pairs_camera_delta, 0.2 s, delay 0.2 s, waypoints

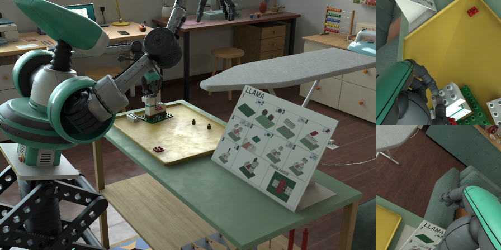R 87 -368 1592, -1 92 39, 89 -17 43, 96, tips 15 -12 123, 21 106 124, 4 106 125, -13 107 122, -28 104 102. L -164 -123 2024, 0 92 39, -68 -29 67, 8, tips 18 -31 107, 18 -62 108, 6 -45 63, -10 -43 56, -22 -42 51. Base. Camera 1536, 0 -92 -38

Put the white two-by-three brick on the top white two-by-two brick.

R: position x=+1 y=+0 z=-1 | L: position x=+0 y=-3 z=-1 rotation rx=+0.0 ry=+0.0 rz=-0.1 grip=-8 thumb thumb_x=+0 thumb_y=-7 thumb_z=-4 index index_x=+2 index_y=+9 index_z=-4 middle middle_x=+0 middle_y=+0 middle_z=+0 ring ring_x=+0 ring_y=+1 ring_z=+0 little little_x=+1 little_y=+0 little_z=+0 | base forward=+0 left=+0 turn_left=+0.1
